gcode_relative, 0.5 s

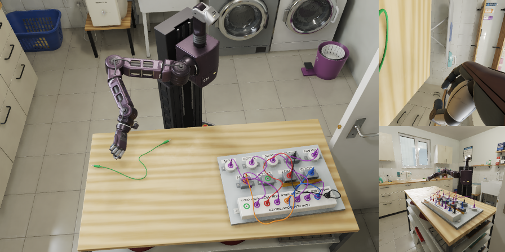R 132 -651 145, -23 -73 -64, 92 -39 11, 12, tips 14 22 90, 14 57 92, 6 36 63, -8 34 56, -18 33 49. Base. Camera 984 -978 1427, -44 42 -79, 71 70 -3

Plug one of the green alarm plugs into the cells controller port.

G91 G1 X-76.3 Y-42.9 Z-38.7 A4.4 B2.0 C-19.4 S12.6
